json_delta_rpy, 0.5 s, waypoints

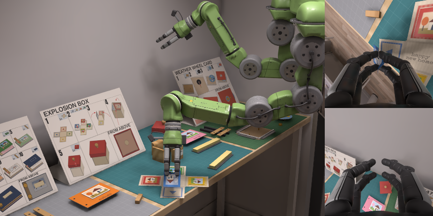R 582 -339 441, 80 -20 -57, -24 -97 0, 12, tips 18 -14 147, 18 14 147, -18 14 147, -18 -14 147. L 549 250 82, 3 46 -89, -6 -89 -46, 0, tips 19 5 146, 18 -7 146, -18 -7 146, -18 5 146. Base. Camera 568 1766 833, 1 -95 -32, -100 0 -1

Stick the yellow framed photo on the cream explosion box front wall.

{"right": {"position": {"x": 0.0, "y": 0.7, "z": 0.2}, "rotation": {"roll": 0.0, "pitch": 0.1, "yaw": 0.0}, "thumb": {"thumb_x": 0.0, "thumb_y": 0.2, "thumb_z": -0.1}, "index": {"index_x": 0.0, "index_y": -0.1, "index_z": 0.0}, "middle": {"middle_x": 0.0, "middle_y": -0.3, "middle_z": -0.1}, "ring": {"ring_x": 0.0, "ring_y": 0.3, "ring_z": 0.3}}, "left": {"position": {"x": 0.3, "y": 2.7, "z": -33.3}, "rotation": {"roll": -11.2, "pitch": 0.6, "yaw": 0.0}, "thumb": {"thumb_x": -0.4, "thumb_y": -13.0, "thumb_z": -7.0}, "index": {"index_x": -1.0, "index_y": 19.0, "index_z": -10.0}, "middle": {"middle_x": -1.0, "middle_y": 15.0, "middle_z": -7.0}, "ring": {"ring_x": -1.0, "ring_y": -17.0, "ring_z": -9.0}}, "base": {"forward": 0.0, "left": 0.2, "turn_left": 0.0}}
